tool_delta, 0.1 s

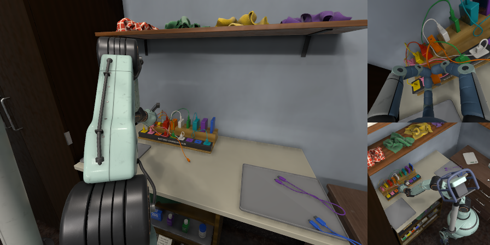R -159 382 928, 33 46 82, 22 81 -54, 5, tips 0 -2 132, 13 7 132, -13 6 132. Base. Camera 551, 0 40 92, 100 0 0

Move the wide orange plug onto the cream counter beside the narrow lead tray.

R482496532506498492495t500505496i491495494m509496495 B500500500
